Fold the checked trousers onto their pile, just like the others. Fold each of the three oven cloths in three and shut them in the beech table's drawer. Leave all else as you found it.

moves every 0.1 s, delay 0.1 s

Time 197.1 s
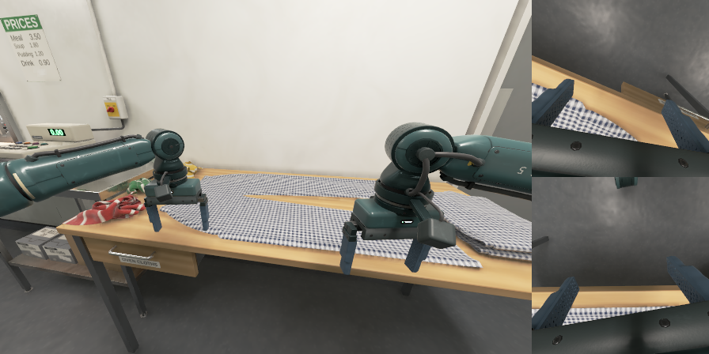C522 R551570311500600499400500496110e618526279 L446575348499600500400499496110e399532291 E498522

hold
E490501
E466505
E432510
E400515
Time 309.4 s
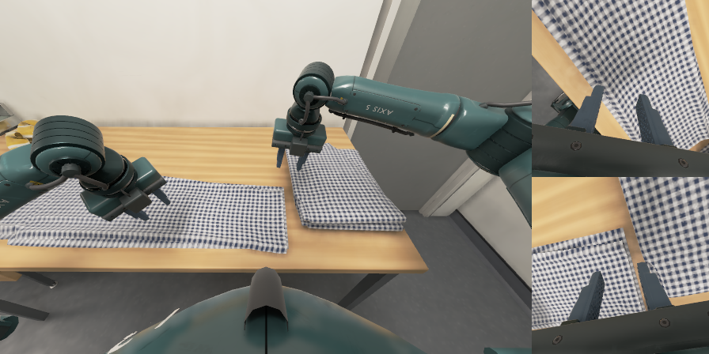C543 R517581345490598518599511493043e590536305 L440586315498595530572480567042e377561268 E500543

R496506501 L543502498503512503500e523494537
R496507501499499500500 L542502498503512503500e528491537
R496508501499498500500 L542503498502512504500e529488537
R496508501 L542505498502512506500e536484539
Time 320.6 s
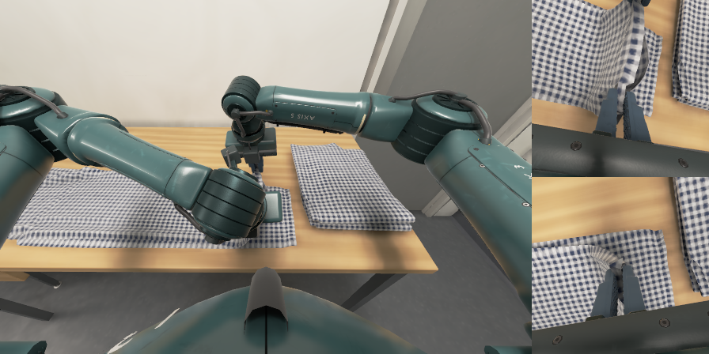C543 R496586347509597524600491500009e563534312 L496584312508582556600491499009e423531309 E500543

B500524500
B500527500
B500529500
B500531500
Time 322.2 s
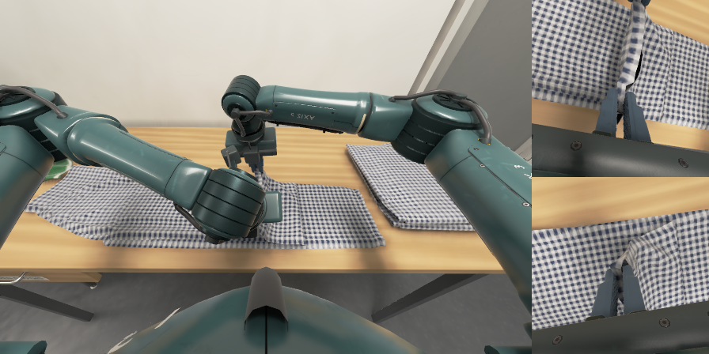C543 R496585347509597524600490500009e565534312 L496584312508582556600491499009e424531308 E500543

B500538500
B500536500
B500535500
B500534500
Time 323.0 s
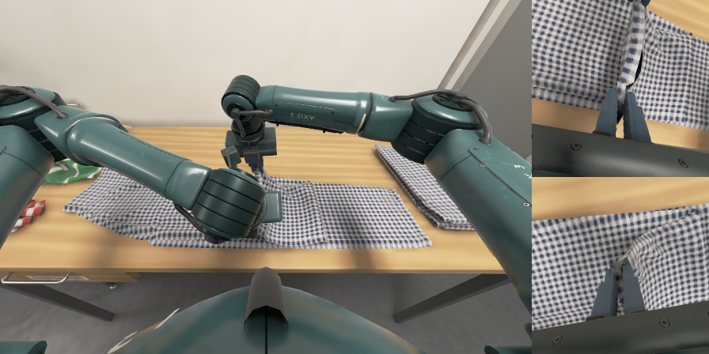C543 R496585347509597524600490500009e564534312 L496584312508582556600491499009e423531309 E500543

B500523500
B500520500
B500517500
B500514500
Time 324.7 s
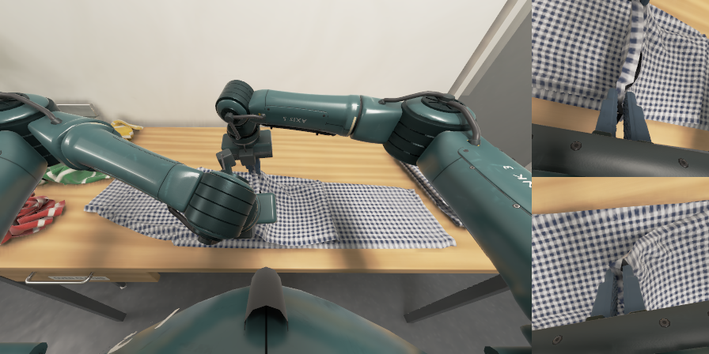C543 R493588348512596524599488500009e558535312 L493586313510583555599488500009e418533307 E500543

R487514502501500496500 L487515502499500496500
R487514502501500497500 L487514502498500496500
R488515502500500497500 L488514502498500496500
R488515501500500496500 L488515502498500496500
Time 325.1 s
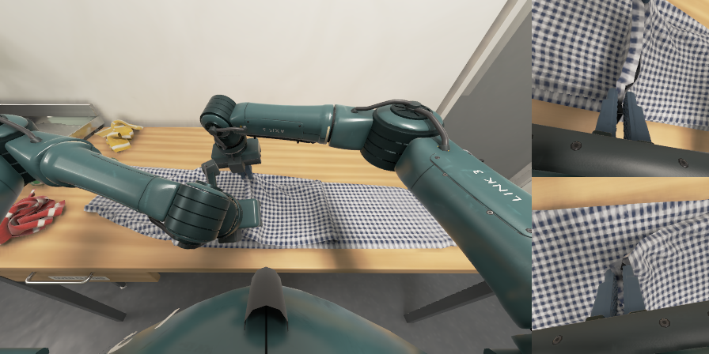C543 R488594348517595525598483500009e550538312 L488593314515583553598482500009e407539303 E500543

R487515501500500496500 L488516502498500496500
R488515501500499496500 L489515502499500496500
R488516502500499496500 L489516501499501496500e481508485
R489516502500500496500 L489516501499501496500e482505485
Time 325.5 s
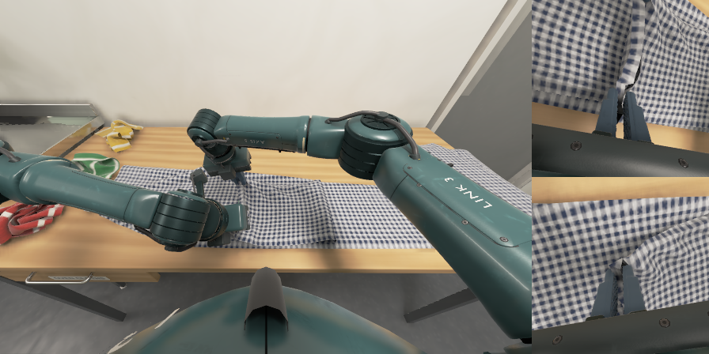C543 R483600349522594525597477500009e540541310 L483599315520583551597477500009e398544297 E500543

R489515501500500496500 L489516502499500496500e482506485
R492512501500500497500 L491512502499500497500e487507487
R494508501 L494508501499500498500
hold
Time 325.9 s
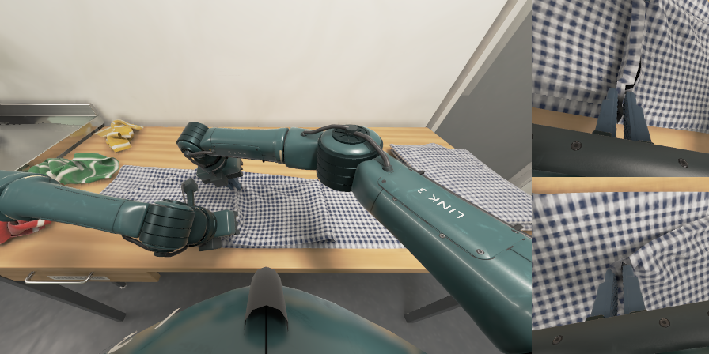C543 R479607350528593524596471500009e531544307 L478606315525583550596471500009e391546291 E500543

R499502500
L500500500
R500500500500500499500
hold
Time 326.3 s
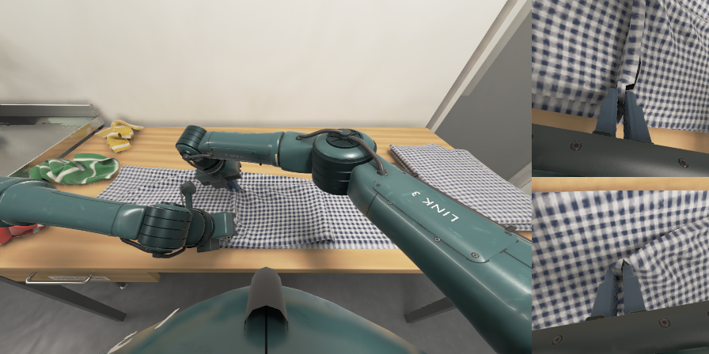C543 R478608350528593525596471500009e530545307 L478607315526583550596471500009e390547290 E500543

hold
R497500500500500500532 L498500500500500500531
R495500500 L495500500
R493500500 L493500500
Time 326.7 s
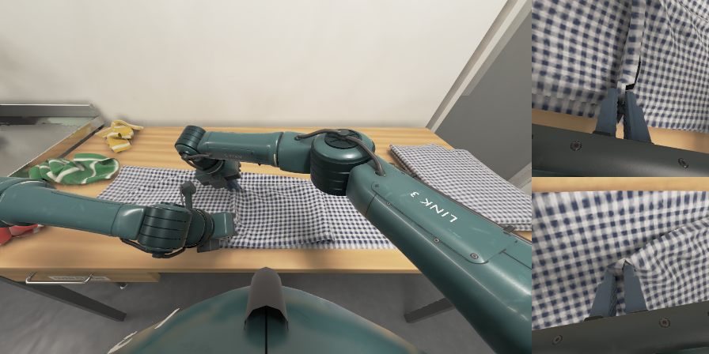C543 R477608350529593525596470500016e529545306 L477607315526583550596471500009e390547290 E500543

R494500500 L494500500
R494500500 L494500500
R494500500 L494500500
hold
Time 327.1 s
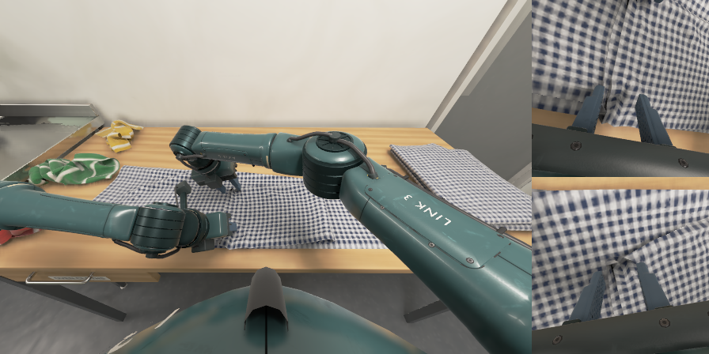C543 R475608350529593525596470500041e526546305 L475607315526583550596471500040e387547287 E500543

hold
L500500501
hold
R500500500
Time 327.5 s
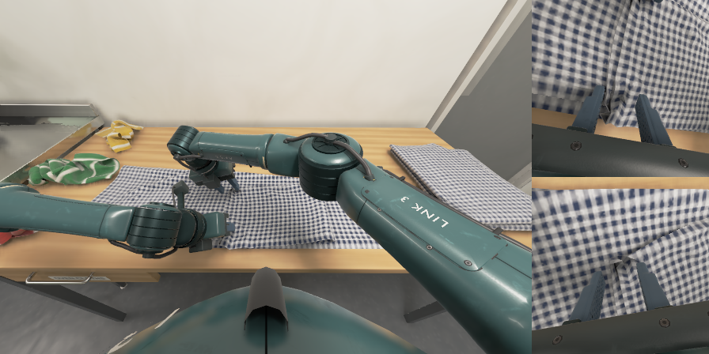C543 R474608350529593525596470500041e525546304 L474607315526583550596471500040e386547286 E500543

hold
R500499500 L500499500
R499492500 L499492500
R499483500500500501500 L498484500
R498475499500500502500 L498478500500500501500
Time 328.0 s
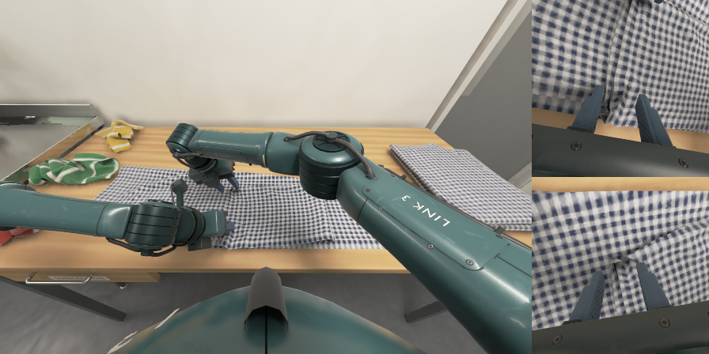C543 R473606350529593525596471500041e525545304 L473605316526583550596471500040e386546286 E500543

R499473500500500502500 L499476499500500502500
R502476500500500504500 L501478499500500505500
R506481500499500507500 L504482500500500507500
R513484500498500509500 L510484500499500509500e523480523
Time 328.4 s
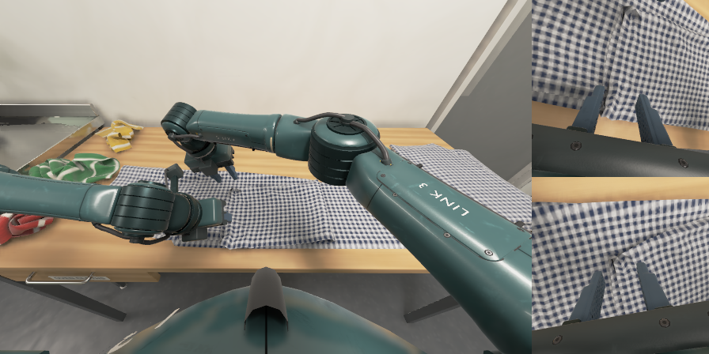C543 R474595350524594525597476500041e528539306 L474595315521584550597475500040e387541287 E500543

R519486500498500509500 L515486500499500509500e532479527
R526487499499501508500 L521488499500500509500
R532488499499501508500 L527489498500500508500
R539492499498500508500 L532492498499500509500
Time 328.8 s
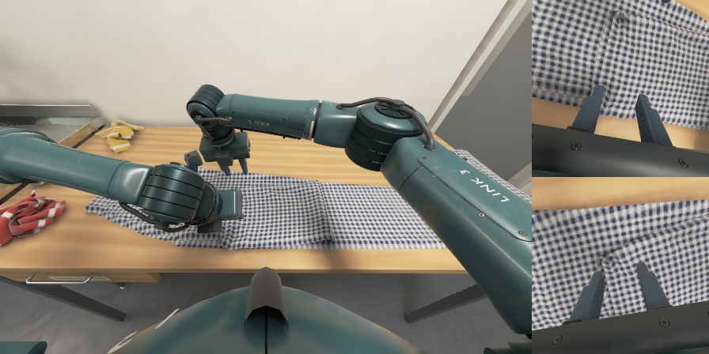C543 R483589349512597523599488500041e544536311 L481590315511587549599488500040e399533298 E500543

R542494499498500508500 L534493499499500508500
R535497499499500507500 L529496498500500506500e543490516
R525499499499500505500 L521498499500500504500
R513500499 L510500500500500502500
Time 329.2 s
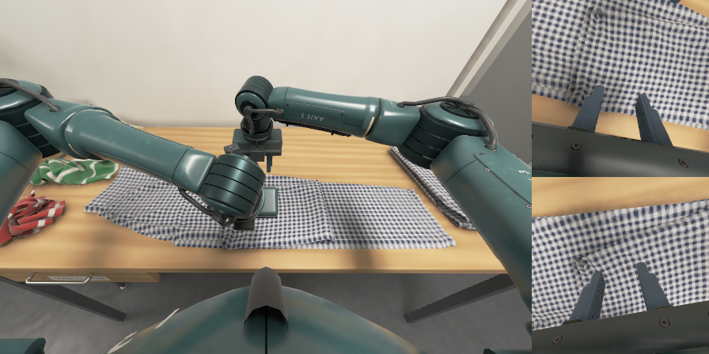C543 R498587349500598521600500500041e566537312 L494587314501588548600498500040e420529308 E500543

L503500500
hold
hold
hold
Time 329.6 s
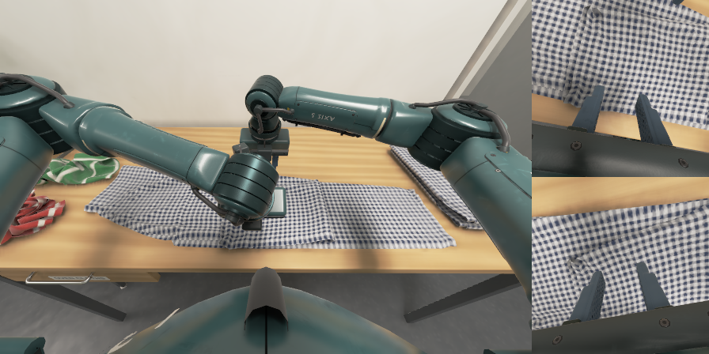C543 R501587349500598520600500500041e571537311 L495587314500588548600500500040e424528309 E500543

hold
hold
R499500501
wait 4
B500498500
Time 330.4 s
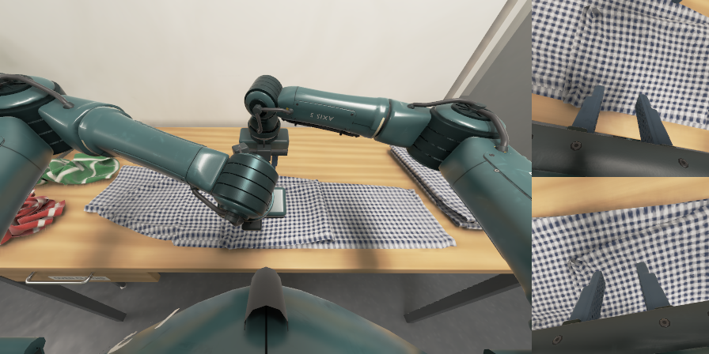C543 R500587349500598520600500500041e570537311 L495587314500588548600499500040e424528309 E500543

B500495500
B500491500
B500488500
B500485500
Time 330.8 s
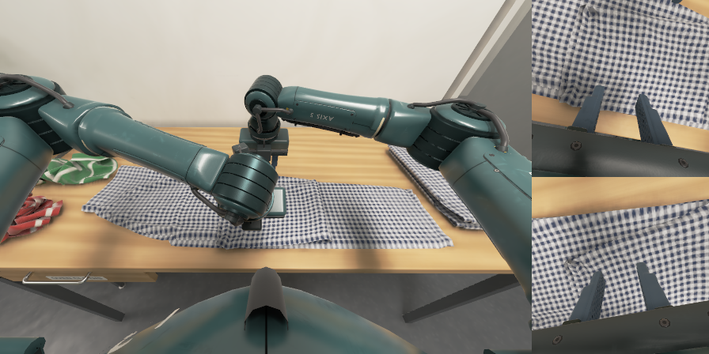C543 R500587349500598520600500500041e570537311 L495587314500588548600499500040e423528309 E500543

B500483500
B500480500
B500477500
B500475500
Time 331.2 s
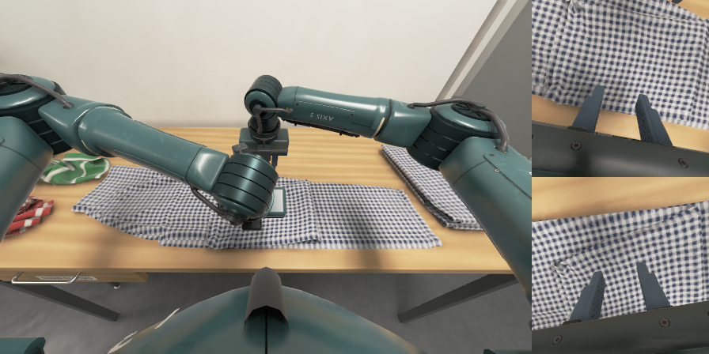C543 R500587349500598520600500500041e569537311 L495587314500588548600499500040e423528309 E500543

B500473500
B500472500
B500469500
B500467500
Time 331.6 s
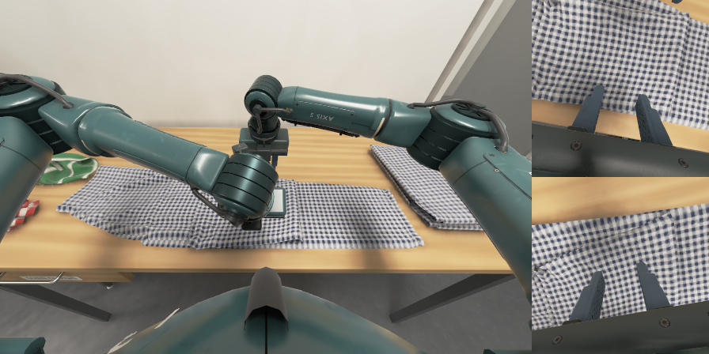C543 R500587349500598520600500500041e569537311 L495587314500588548600499500040e423528309 E500543

B500465500
B500464500
B500463500
B500462500
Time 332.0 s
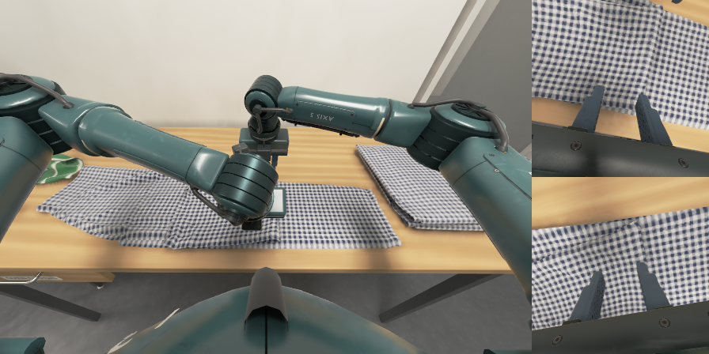C543 R500587349500598520600500500041e568537311 L495587314500588548600499500040e422528309 E500543

B500461501
B500461501
B500460500
B500460500
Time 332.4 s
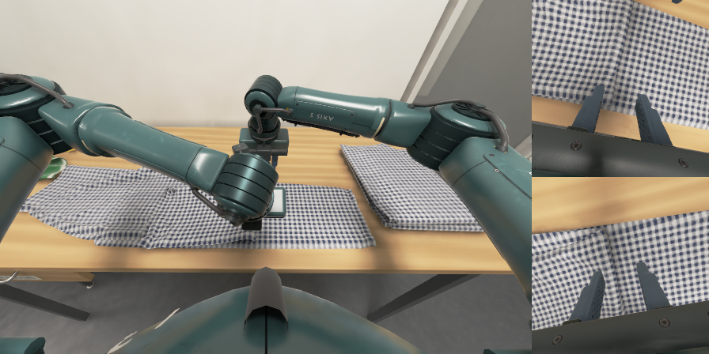C543 R500587349500598520600500500041e568537311 L495587314500588548600499500040e422528309 E500543

B500459500
B500459500
B500460500
B500462500
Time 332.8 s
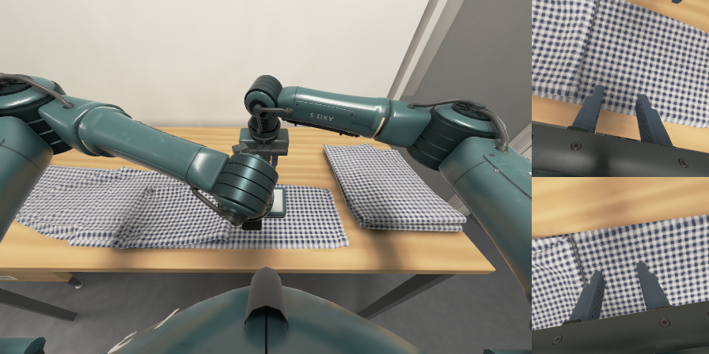C543 R500587349500598520600500500041e568537311 L495587314500588548600499500040e422528309 E500543

B500463500
B500464500
B500465500
B500466500
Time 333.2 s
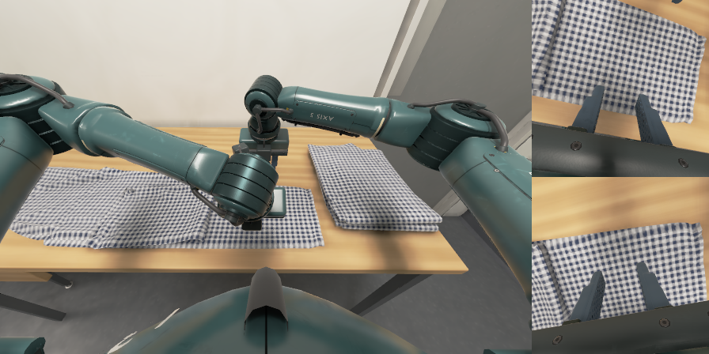C543 R500587349500598520600500500041e568537311 L495587314500588548600499500040e422528309 E500543

B500468500
B500470500
B500471500
B500473500
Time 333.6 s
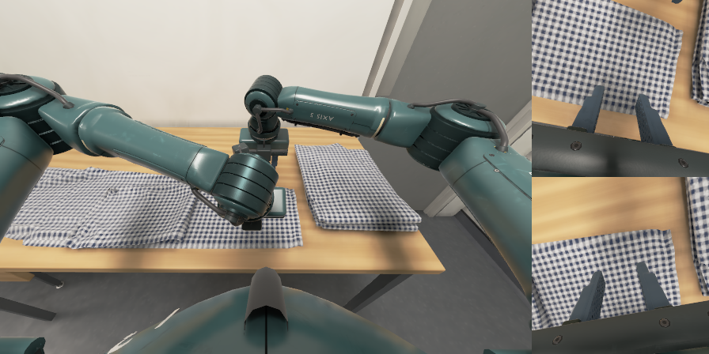C543 R500587349500598520600500500041e569537311 L495587314500588548600499500040e423528309 E500543

B500477500
B500479500
B500482500
B500484500
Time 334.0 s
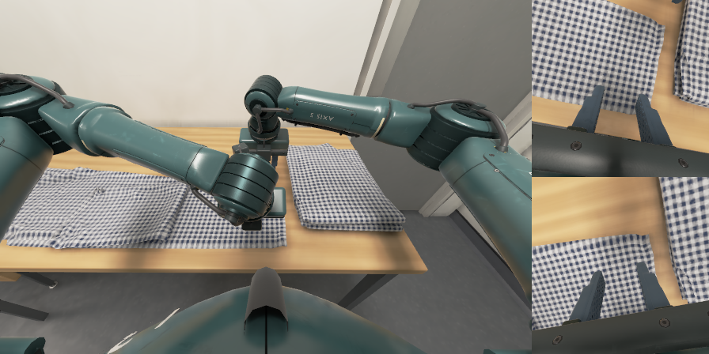C543 R500587349500598520600500500041e569537311 L495587314500588548600499500040e423528309 E500543

B500487500
B500490500
B500493500
B500496500
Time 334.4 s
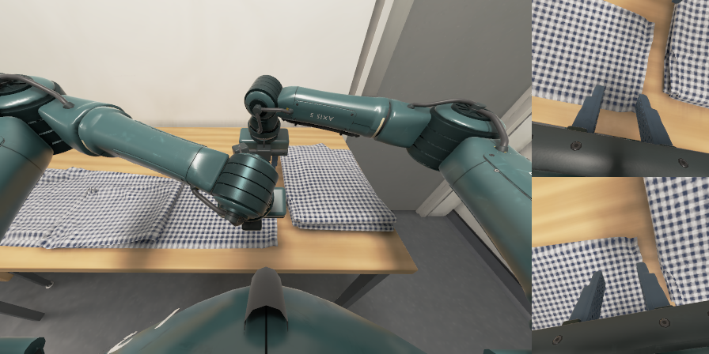C543 R500587349500598520600500500041e570537311 L495587314500588548600499500040e424528309 E500543

hold
hold
R501505501499500501497 L503506499500500501497
R502511501499500502500 L506513497500500502500
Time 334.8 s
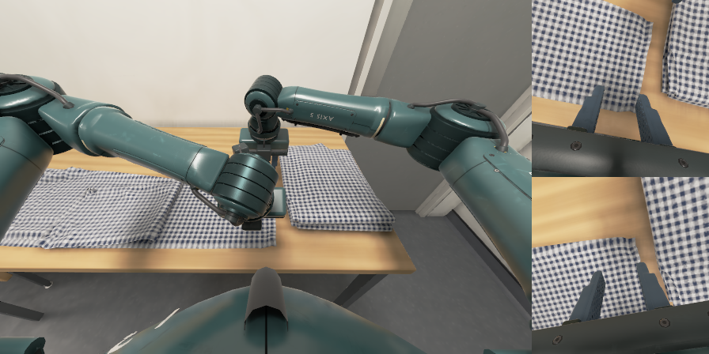C543 R500587349500598520600500500040e570537311 L496587314500588548600500500040e424528309 E500543

R504518502499500502500 L509520496500500503500
R505521503498500503500 L511524496500500503500
R505523504497500504500 L512527495500501503500
R505522503498500504500 L512526495500501503500
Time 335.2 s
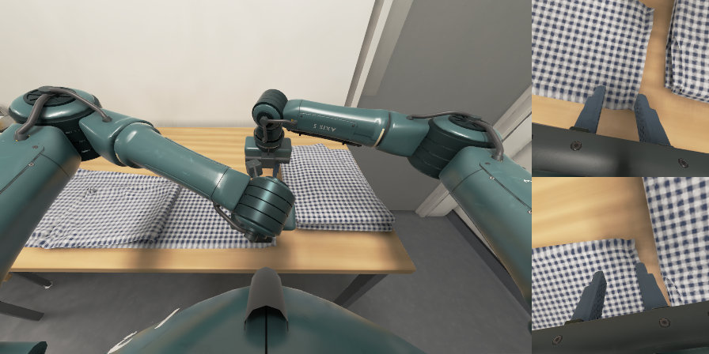C543 R502595350496598517600504500038e573542311 L500596313496588548600504500037e431532311 E500543

R504518502499500503500 L510521496500500503500
R503512501 L507514497500500502500
R501506501499500501500 L503507498
hold
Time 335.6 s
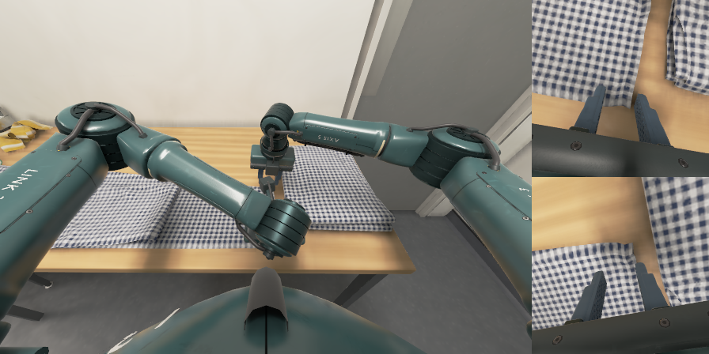C543 R504602351492598515600508500038e575546310 L503604311493588548600508500037e439537312 E500543

R499500500500500500500 L500500500
hold
hold
hold
R501503500 L500503501
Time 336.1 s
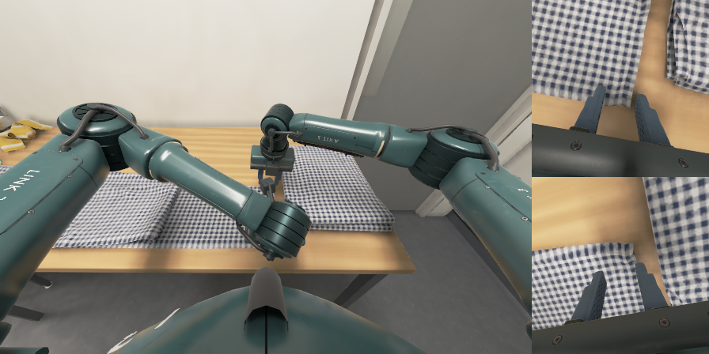C543 R503602351492599515600508500038e575547310 L503604311494588548600508499037e440538312 E500543

R501508501 L501505502
R501513501 L502508502500500501500
R501516501 L502509502
R501517501 L502510503
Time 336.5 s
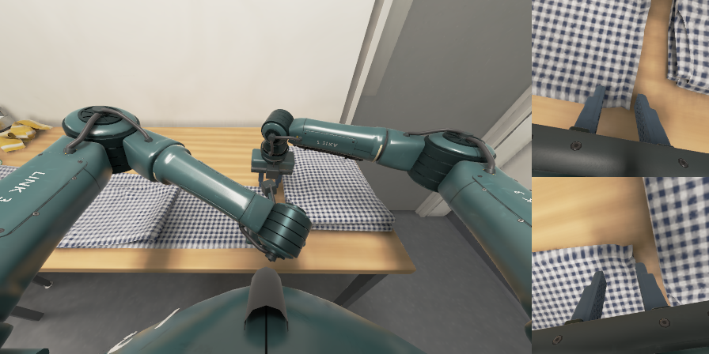C543 R504606351492599515600508500038e575548310 L504607312493587548600508499037e440539312 E500543

R502517501 L502510503
R501513501 L502508502
R501508501 L501505501
R500504500 L500503501
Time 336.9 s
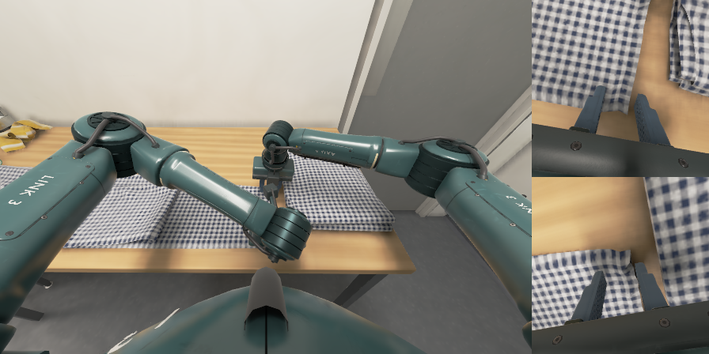C543 R504612351492599515600508500038e575552309 L505610313493587548600508499037e441541312 E500543

hold
L500500500
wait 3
R500501500 L500501500
R500503500 L500502500
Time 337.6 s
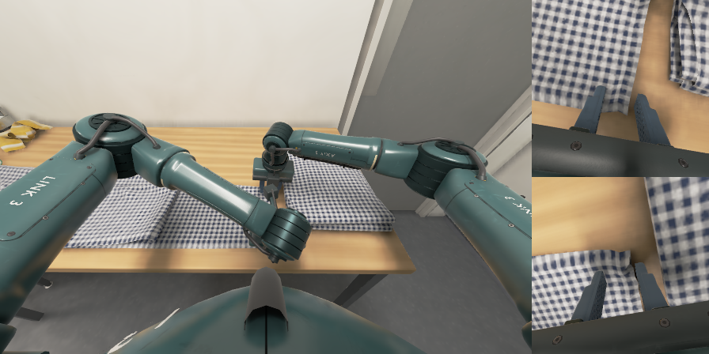C543 R504613351492599515600508500038e575552309 L505611313493587548600508499037e441542312 E500543

R500504500 L500504500
R500504500 L500504500
R500504500 L500504500
R500504500 L500504500
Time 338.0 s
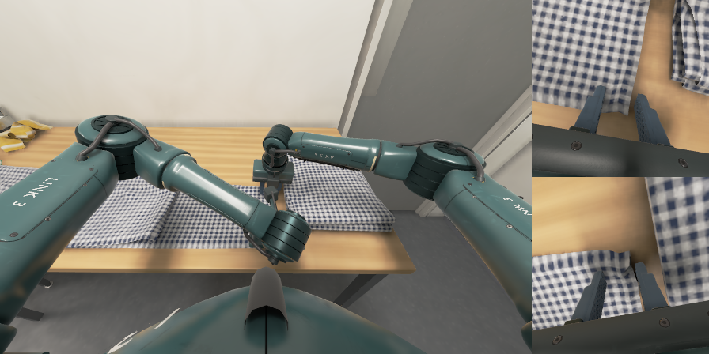C543 R504614351492599515600508500038e575553309 L505612313493587548600508499037e442543312 E500543

R500504500 L500504500
R500504500 L500504500
R500504500 L500504500e502499500
R500500500 L500500500
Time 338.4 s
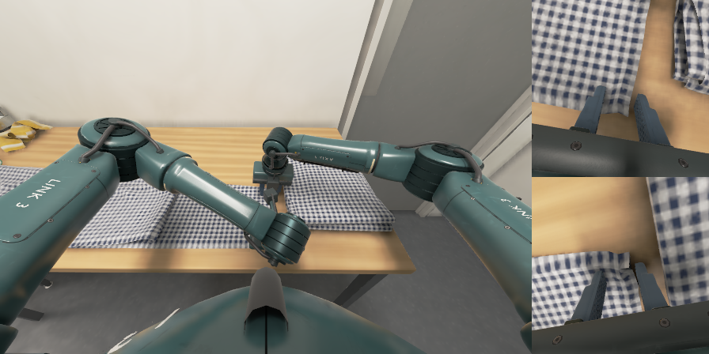C543 R504616351492599515600508500038e575554309 L505614313493587548600508499037e442544312 E500543

hold
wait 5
R501501500 L500501500
R501503500 L500502500
R500504499 L500503501
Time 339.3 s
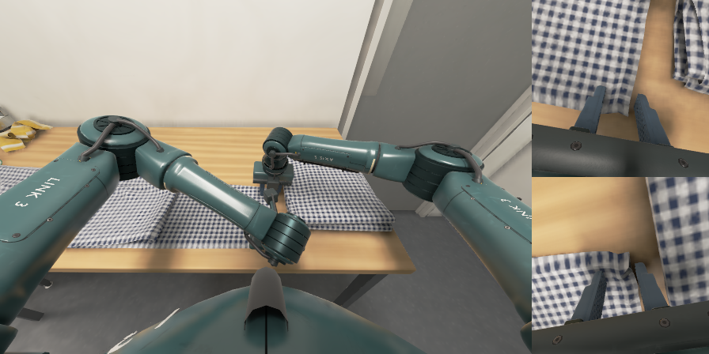C543 R504616351492599515600508500037e575554309 L505614313493587548600508499037e442543312 E500543

R500505499 L500504501
hold
R500505499499500500495 L500504501500500500495
L499504501
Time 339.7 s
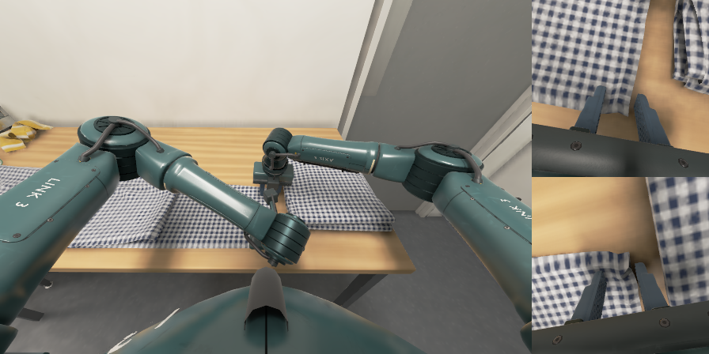C543 R505616352492598516600508500037e575554310 L505614313494587548600508499036e442543312 E500543

R496505499499500501493 L496503501499499501495
R495504499 L495503501
R492504499500500501493 L494503501500500501494
R492503500 L493503501
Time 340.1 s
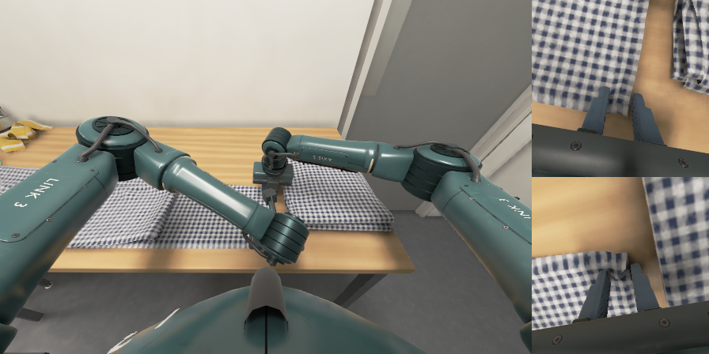C543 R504616351494599515600507499023e574554310 L504614313494588548600507500024e441543312 E500543

R494503500500500502495 L494503501500500501493
R495503500 L495503501
R496503499500500501484 L496503500499499501492
R495504499 L495504500499499501492
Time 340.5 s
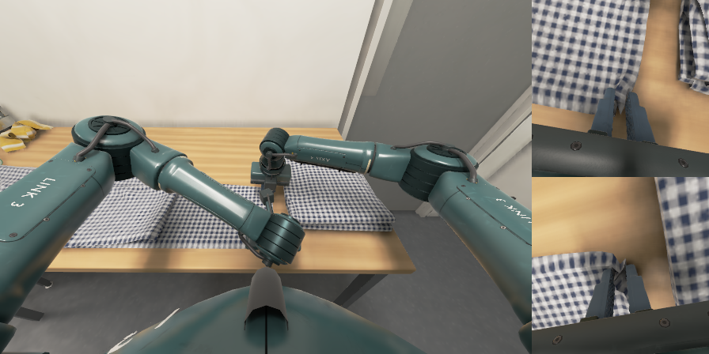C543 R502616351492598516600508499012e573554310 L503614313493587549600508499012e440543312 E500543

R496504500 L496504500499500500495
R497504500499500500500 L496503500500500500495
hold
L498504500
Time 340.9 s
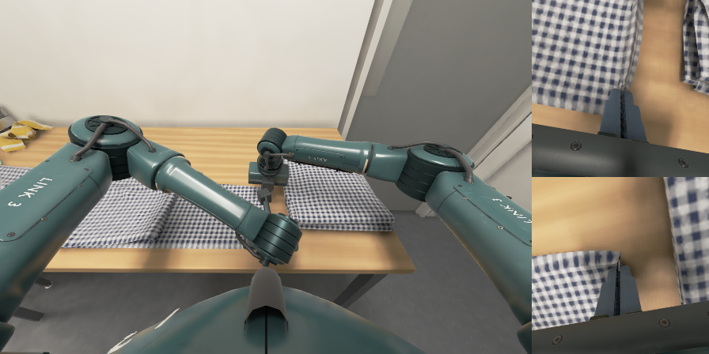C543 R501616351492599515600508500003e572554310 L501614313493587549600508500003e439543312 E500543

R499505500
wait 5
R499499500500500499500 L497499500
R498493499 L496494500499500500500
R497485500501500499500 L496486500
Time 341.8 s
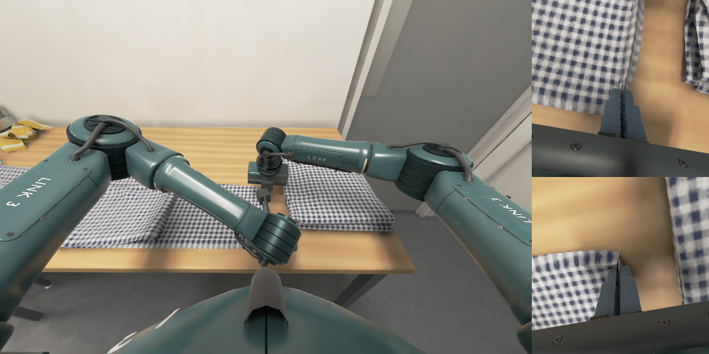C543 R501615351493599515600507500003e572554310 L501613313493587548600508500003e439542312 E500543

R497478500501500498500 L496480500500500499500
R496476500 L495479500500500499500
R495478500501500498500 L495479500500500498500
R494478499501500497500 L494479500501500497500
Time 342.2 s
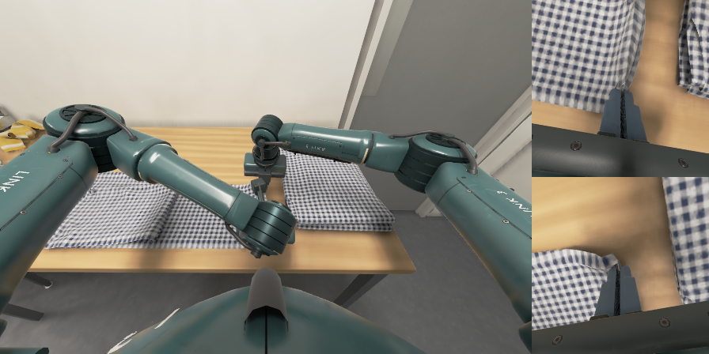C543 R499607351495599516600505500003e570550311 L499605313495587548600506500003e435538312 E500543

R493479499502500496500 L493479500501500496500
R493479500502500496500 L492480500501500496500
R492480500503500495500 L491480500501500496500
R490480500503500495500 L490480500501500496500e480487494
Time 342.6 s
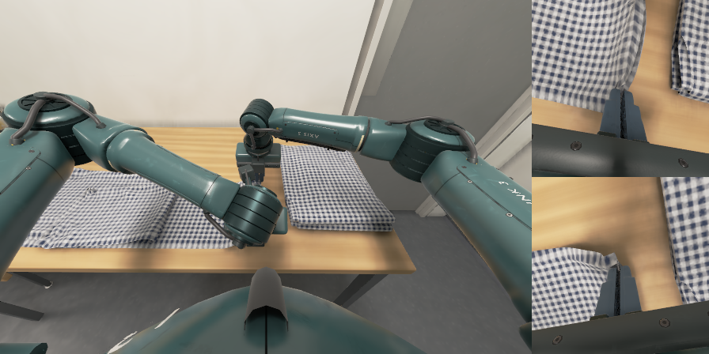C543 R496598351500598519600500500003e566544312 L496596313500587550600501500003e428534310 E500543

R488480500502500495500 L489480500501500495500e478487492
R487481500502500495500 L488481501501500495500
R488482500502500495500 L488482501500500496500
R490485500502500496500 L490485500500499497500
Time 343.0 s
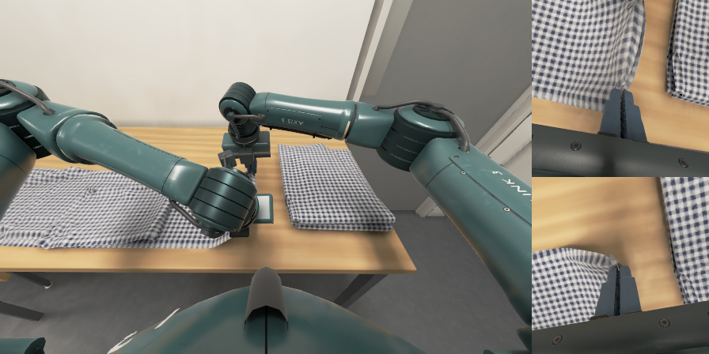C543 R491589351507597523600493500003e558538312 L491588313506586551600494499003e418529307 E500543

R492490499502500498500 L493490500501500497500
R496496500501500499500 L496496500
L499499500
hold
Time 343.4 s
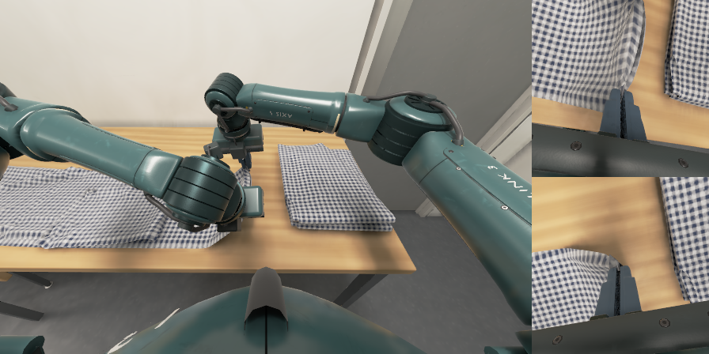C543 R489585351510596525599490499003e553535312 L488584313509585552600490499003e412527304 E500543

hold
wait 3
L500500500 B500503500
B500506500
B500509500
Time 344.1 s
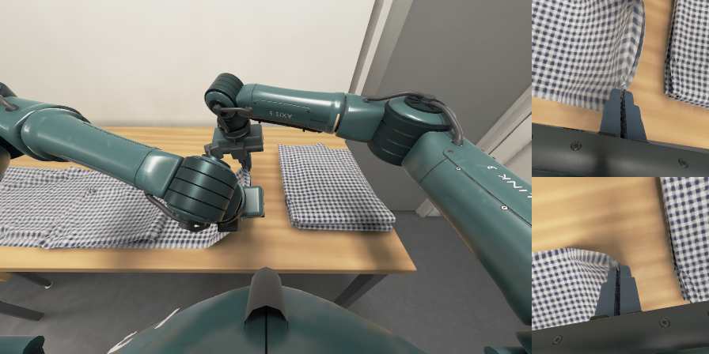C543 R488585351510596524599490500003e553535312 L488584313508585552600491499003e412527304 E500543

B500512500
B500515499
B500518499
B500521500
